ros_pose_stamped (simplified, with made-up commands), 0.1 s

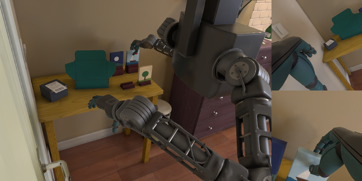R 42 -708 165, 21 -37 -90, -3 -93 38, 29, tips 15 26 124, 21 70 125, 4 71 125, -12 71 122. L 457 90 273, 13 -38 -91, -31 86 -41, 96, tips 15 12 123, 21 -106 124, 4 -106 125, -13 -107 122. Base. Camera 599 653 752, -34 -77 -53, -93 37 7
right_pose: {position: {x: 0.0424, y: -0.7078, z: 0.1650}, orientation: {x: 0.975, y: 0.004, z: 0.109, w: 0.192}}
right_gripper: {position: 0.0288}
right_thumb: {thumb_x: 0.0153, thumb_y: 0.0265, thumb_z: 0.1239}
right_index: {index_x: 0.0210, index_y: 0.0699, index_z: 0.1250}
right_middle: {middle_x: 0.0040, middle_y: 0.0706, middle_z: 0.1251}
right_ring: {ring_x: -0.0120, ring_y: 0.0706, ring_z: 0.1216}
left_pose: {position: {x: 0.4573, y: 0.0899, z: 0.2727}, orientation: {x: -0.170, y: 0.963, z: -0.205, w: 0.032}}
left_gripper: {position: 0.0960}
left_thumb: {thumb_x: 0.0151, thumb_y: 0.0120, thumb_z: 0.1231}
left_index: {index_x: 0.0211, index_y: -0.1057, index_z: 0.1242}
left_middle: {middle_x: 0.0040, middle_y: -0.1062, middle_z: 0.1253}
left_ring: {ring_x: -0.0125, ring_y: -0.1069, ring_z: 0.1216}
base: {forward: 0.0000, left: 0.0000, turn_left: 0.000}

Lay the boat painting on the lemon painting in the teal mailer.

right_pose: {position: {x: 0.0426, y: -0.7075, z: 0.1606}, orientation: {x: 0.975, y: 0.004, z: 0.109, w: 0.192}}
right_gripper: {position: 0.0310}
right_thumb: {thumb_x: 0.0152, thumb_y: 0.0238, thumb_z: 0.1241}
right_index: {index_x: 0.0210, index_y: 0.0700, index_z: 0.1260}
right_middle: {middle_x: 0.0040, middle_y: 0.0696, middle_z: 0.1251}
right_ring: {ring_x: -0.0121, ring_y: 0.0706, ring_z: 0.1217}
left_pose: {position: {x: 0.4573, y: 0.0896, z: 0.2725}, orientation: {x: -0.170, y: 0.963, z: -0.205, w: 0.032}}
left_thumb: {thumb_x: 0.0150, thumb_y: 0.0119, thumb_z: 0.1231}
left_index: {index_x: 0.0211, index_y: -0.1056, index_z: 0.1242}
left_middle: {middle_x: 0.0039, middle_y: -0.1062, middle_z: 0.1253}
left_ring: {ring_x: -0.0126, ring_y: -0.1069, ring_z: 0.1215}
base: {forward: 0.0001, left: 0.0000, turn_left: 0.000}
